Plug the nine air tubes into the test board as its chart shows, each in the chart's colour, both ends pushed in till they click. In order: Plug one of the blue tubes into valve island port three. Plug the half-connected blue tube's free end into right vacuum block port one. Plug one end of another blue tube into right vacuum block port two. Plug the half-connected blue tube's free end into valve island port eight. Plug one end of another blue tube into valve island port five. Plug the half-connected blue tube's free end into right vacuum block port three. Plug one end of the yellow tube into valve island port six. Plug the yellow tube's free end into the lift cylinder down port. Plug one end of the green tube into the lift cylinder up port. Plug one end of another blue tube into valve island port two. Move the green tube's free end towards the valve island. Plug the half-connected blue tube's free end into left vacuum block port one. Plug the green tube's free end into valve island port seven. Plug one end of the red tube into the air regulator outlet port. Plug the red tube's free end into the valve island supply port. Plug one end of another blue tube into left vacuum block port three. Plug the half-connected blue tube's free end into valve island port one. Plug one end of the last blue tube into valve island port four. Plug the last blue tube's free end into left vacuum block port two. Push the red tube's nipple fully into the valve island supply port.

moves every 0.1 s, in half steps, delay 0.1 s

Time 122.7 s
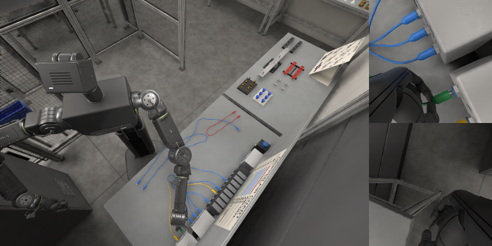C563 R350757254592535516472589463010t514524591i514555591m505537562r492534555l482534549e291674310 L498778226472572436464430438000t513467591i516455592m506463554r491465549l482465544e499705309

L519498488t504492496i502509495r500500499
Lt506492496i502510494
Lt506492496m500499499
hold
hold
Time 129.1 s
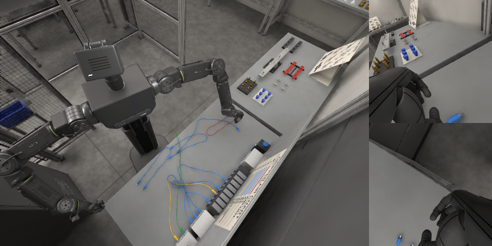C563 R397757256585536539483589457010t514524591i514555591m505537562r492534555l482534549e325674294 L607766392524593473426500432010t514477590i515445591m505463562r492466555l482467550e546669426

hold
L494522505
L492552510
L495586510500498500500
L498602504
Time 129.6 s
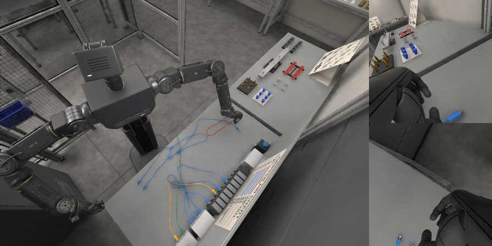C563 R397757256585535539483589457010t514524591i514555591m505537562r492534555l482534549e325674294 L606770392524593473426500432010t514477590i515445591m505463562r492466555l482467550e546671425

L499580501
L497546500
hold
hold
hold
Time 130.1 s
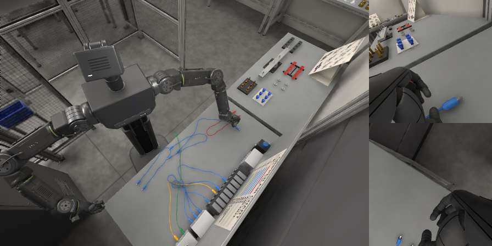C563 R397757256585536539483589457010t514524591i514555591m505537562r492534555l482534549e325674294 L606783393524593474427500432010t514477590i515445591m505463562r492466555l482467550e546683421

hold
L506516497t500499500
L512532492t500496499i500503499m500500499r500500499
L512540492t500498500i500502500m500500501r500500501
L507540493t500499500m500500501r500499500
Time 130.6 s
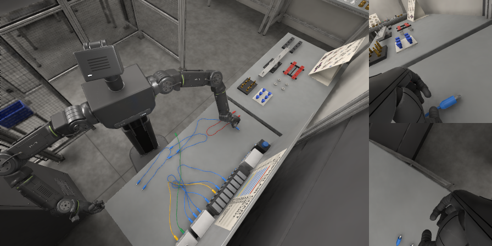C563 R397757256585536539483589457010t514524591i514555591m505537562r492534555l482534549e325674294 L607786392524593474427500432008t514475590i515446591m505463562r492466555l482467550e546685420

L503534497t501496499i501504499m500500499r500500498l500500499
L499530499t500501500i500501500m501500500r500500499l501500500
Lt500498499i500503499m500500499
L499510501t500501501i500499501m500500501r500500501l500500501
Lt500499500i500502500
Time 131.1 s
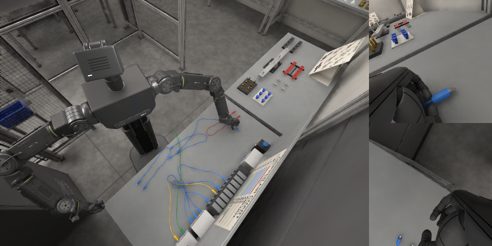C563 R397757256585536539483589457010t514524591i514555591m505537562r492534555l482534549e325674294 L608792391524593474427500432004t515473589i515449591m505464562r492466555l483467550e545692416

Lt501496499i501505499m500500498r500500498l500500498
Lt501494498i501506498
Lt500494498i501506498m500500497
Lt500494498i501505498m500500497r500500498l501500498
L499498501r500500498
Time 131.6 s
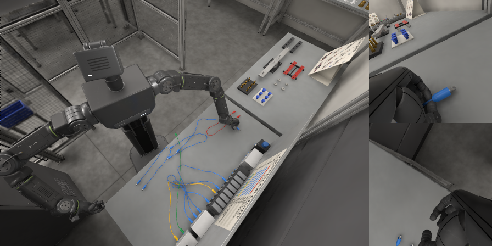C563 R397757256585535539483589457010t514524591i514555591m505537562r492534555l482534549e325674294 L608792391525593474427500432000t516468588i516454589m505464559r492466553l482467548e545693416

L499486501t500495499i501505499m500500497r500500498l501500498
L499470501t500496499i500504499r500500498l500500498
L499444501t500498500i500502500m500500497r500500498
L499424501r500499498l500500498
L499410501m500499499l500499499
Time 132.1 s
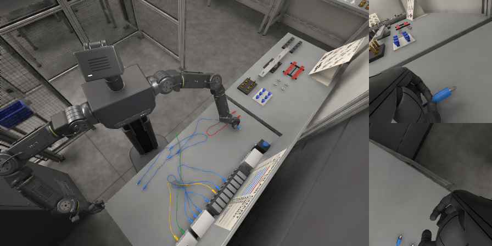C563 R397757256585536539483589457010t514524591i514555591m505537562r492534555l482534549e325674294 L608785391525593474427500432000t515468589i516455591m505464555r492466549l482467545e546686419

L499408501500500500500t500496499i500504499m500499499l500499499
L499432501t500495498i500505498r500499499
L499460501t500494498l500499499
L500484500t500493497i501506497m500500499r499499499
Lt500496498i501504498r499499499l500499499
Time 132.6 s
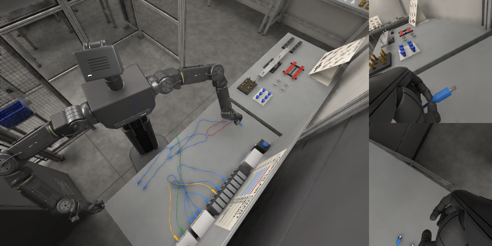C563 R397757256585535539483589457010t514524591i514555591m505537562r492534555l482534549e325674294 L608773391525593474427501432000t515467590i516455591m505463554r492465548l482465544e547677423

Lt500497499i501503499
Lm500500501
L488486487496500504500r500500501l500501501
L470466457489500512500i500504498
L451454428484500518500m500500501
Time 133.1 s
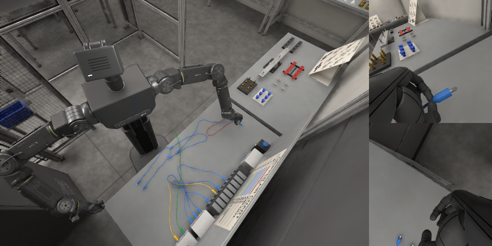C563 R397757256585536539483589457010t514524591i514555591m505537562r492534555l482534549e325674294 L607772390524593473427499432000t515468590i516455592m505463554r491464548l482465543e547676423

L438458405479500522500t500496498
L430470393478500523500t500495497i501505497
L428482387479500524500t500494497i501506497m500500499r500500499l501499499
L427490383477500526500t500493497
L427498383477500526500t501492496i502507496
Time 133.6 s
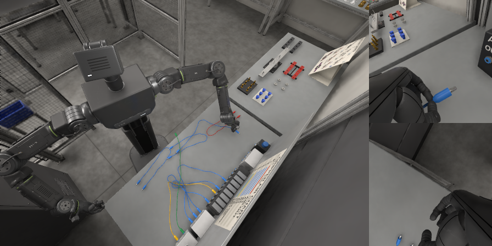C563 R397757256585536539483589457010t514524591i514555591m505537562r492534555l482534549e325674294 L594765370510591461429479433000t515467590i516455591m505463554r491464548l482465543e547673424

L428502385476500524500i502508495
L428506385478500523500t501492495e508540461
L429508383478500523500t499494497i498506497m500499499r500499499
L431512382479500524500t499495498i496504498
L434516382477500526500t499496498i496503498
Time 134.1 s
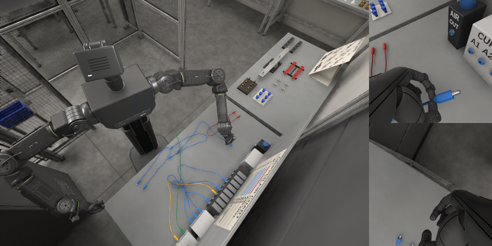C563 R397757256585536539483589457010t514524591i514555591m505537562r492534555l482534549e325674294 L579766345496585447435457437000t515467590i519455592m505462553r491464547l482465543e548680417

L438518381477500526500t500495497i499505497m500500501
L441524381476500524500t501494497i501506497
L448530380478500523500t501493496i501507496
L460536388479500522500t501492496m500500499
L477538397482500519500t502491495i502508495m500500499
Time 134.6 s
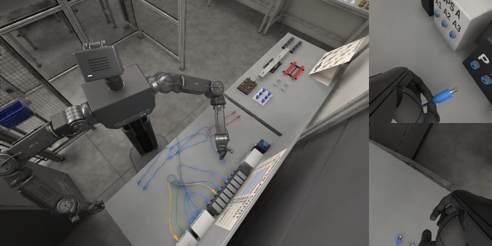C563 R397757256585536539483589457010t514524591i514555591m505537562r492534555l482534549e325674294 L567771320482573435444437445000t514467590i516455591m505462553r491463547l482465543e548692404

L496536415487500515500e484542426
L515530436491500508500
L519520458
L515512481
L509504495
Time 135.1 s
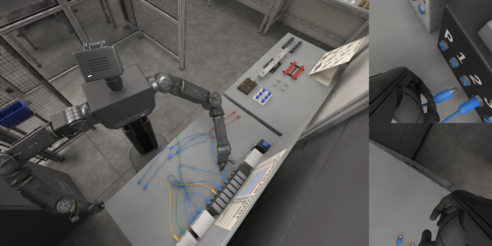C563 R397757256585536539483589457010t514524591i514555591m505537562r492534555l482534549e325674294 L567777304475567430450429450000t514467590i516455591m505462553r491463547l482465543e545701390

Lt501493496i501507496
Lt501496498i501504498
Lm500500501r500501500
Lr500501501l500501501
Lt501496498m500501502
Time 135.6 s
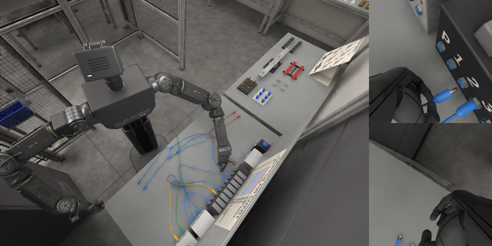C563 R397757256585535539483589457010t514524591i514555591m505537562r492534555l482534549e325674294 L568778304476566429450429451000t514467590i516455592m505462553r492464547l482465543e544702389

Lr500500501
L501500501
hold
hold
L500498503
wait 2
L501498501505498506500
L503498500511496512500
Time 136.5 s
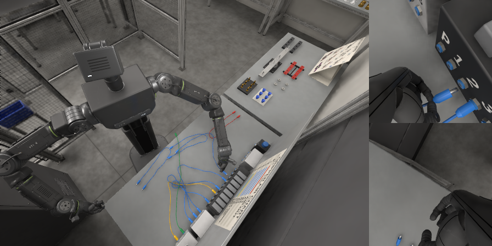C563 R397757256585535539483589457010t514524591i514555591m505537562r492534555l482534549e325674294 L568778304476567429450429450000t514467590i516455592m505463555r492464548l482466544e544702389

L504498499515494513500
L504498496516496515500
L506496495512496511500
L509496492507498507500
L510496491
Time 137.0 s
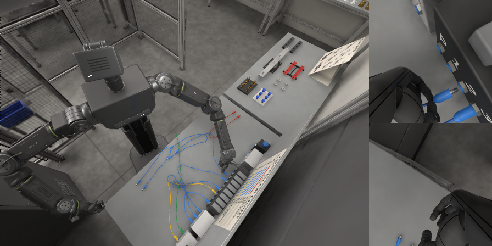C563 R397757256585535539483589457010t514524591i514555591m505537562r492534555l482534549e325674294 L569778303472571435458430442000t514467590i516455592m505463555r492464548l482466544e544702383

L513498491501500501500
L513498488
L516498485t501495498
L519498483t501494497i500506497m500500499r500500499
L518500481i501507497l500499499
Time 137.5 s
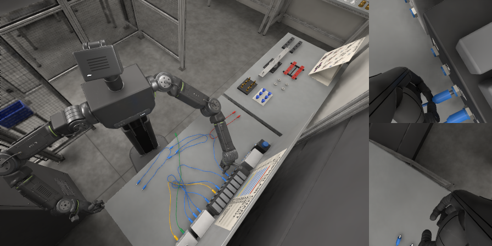C563 R397757256585535539483589457010t514524591i514555591m505537562r492534555l482534549e325674294 L571777301471571436459430442000t514467590i516455592m505463555r492464548l482466544e543702379

Lt503493496i502508496m500499499
L512498486t504492496m500499499
Li501509495r500499499
Li499509494
hold
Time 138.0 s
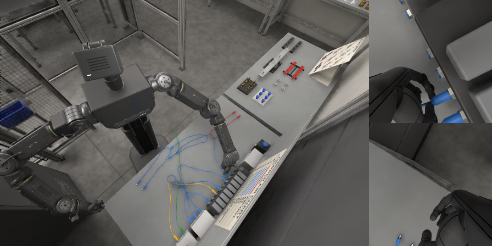C563 R397757256585535539483589457010t514524591i514555591m505537562r492534555l482534549e325674294 L572778300471571436459430441000t511467589i520454593m505462553r492464547l481465543e542702376

hold
R509484510493482507500 L504494496t504494497i496507495r500501501
R517470522484462512500 L500494500t503500499i494500497m500501504r500502502l501502502
R527464535475446517500 L496494504t503507501i494493499m500500506r500501504l500501504
R532468547469438517500 L494494511t503510502i496491500m500502507r500501505l500501504
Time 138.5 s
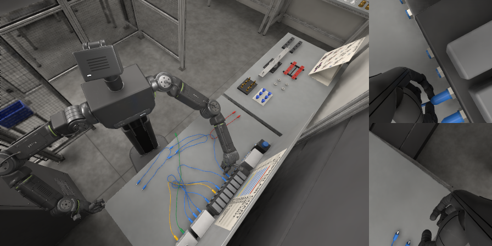C563 R398754258578541547485586451010t514524591i514555591m505537562r492534555l482534549e325673294 L572778300471571436459430441000t511467589i517453592m505463555r492465548l482466544e542702376

R534478556467434514500 L495488521t503510501i498492500m500501506l500501503
R535486563465434512500 L494478532t501505501i499496500l500500502
R536494567464434508500 L489460542494508500500t500501500r500500502
R538500566463434507500 L485442549490514501500l500500501
R539504567463434501500 L476430557483524502500r500500502l500500501
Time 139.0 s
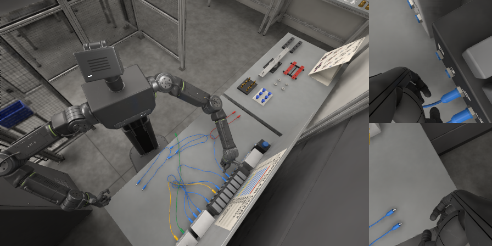C563 R404752270547561564505570429010t515524591i514555591m505537562r492534555l482534549e325672293 L571773304470570435457430443010t514477591i515444592m505464562r492466553l481466548e545700383

R538506566463434498500 L466424563477532505500e525442605
R539508567463434495500 L455426573474538504500l501500501
R536510567464434493500 L445434582471540507500r500501501l501501501
R535514568465434488500 L439446590473542509500l501500501
R533516567465434486500 L436458596473542511500l500500501
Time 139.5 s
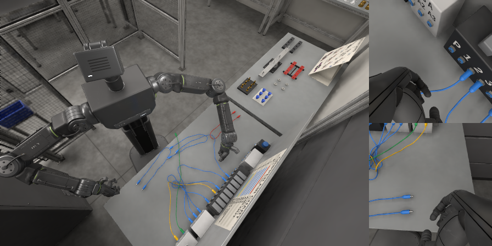C563 R411754283518577561542550424010t515524591i514555591m505537562r492534555l482534549e326678293 L563759318454559433449421466010t514477591i515444592m505464562r492466555l482467550e549689405

R533518567467434481500 L434470597473542511500
R533520567470434479500 L434484597472542514500
R532520565473434476500 L436502596474542516500
R531522567474434475500 L443518589475540514500
R528524564477434472500 L461518565482528510500
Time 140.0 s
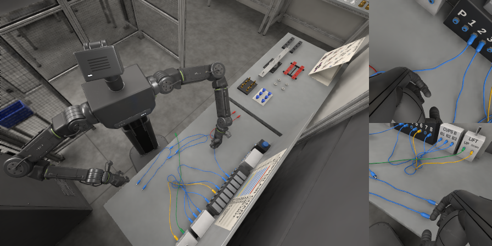C563 R418759296504588547579526445010t515524591i514555591m505537562r492534555l482534549e328686295 L548755338431542441450413496010t514476591i515444592m505464562r492467556l482467550e548675422

R527526559480436469500
R524530554483440469500
R519530545486446472500 L496500504
R513522532491464481500
R506512516495480488500
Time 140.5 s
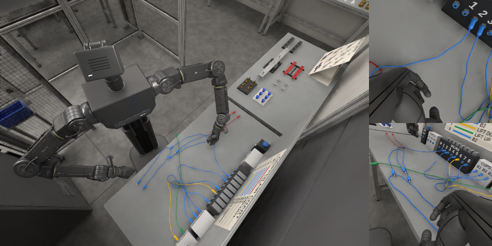C563 R423765307504593536598503481010t515524591i514555591m505537562r492534555l482534549e330693296 L545757344425536445454412506010t514476591i515444592m505464562r492467556l482467550e547672424

hold
hold
R499500501500500500500
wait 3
L496500501
hold
hold
L496498501
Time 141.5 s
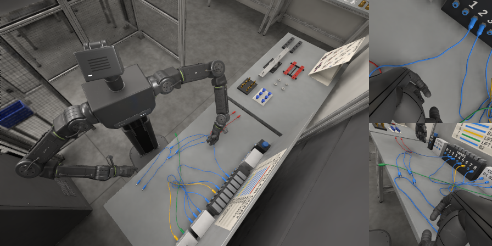C563 R424766308505593536599500487010t515524591i514555591m505537562r492534555l482534549e331695296 L545757344425536445454412506010t514476591i515444592m505464562r492467556l482467550e547672424

hold
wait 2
B500503503
B498510513
R500498503 B495521528
B493532542
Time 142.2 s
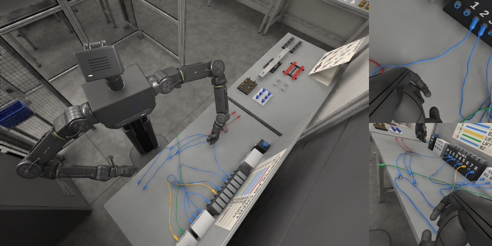C563 R426766309504593536599500488010t515524591i514555591m505537562r492534555l482534549e334695296 L545757346426536444453412505010t514476591i515444592m505464562r492467556l482467550e547672427

B491541554
B489549563
B487554569
B486556573
B486555573
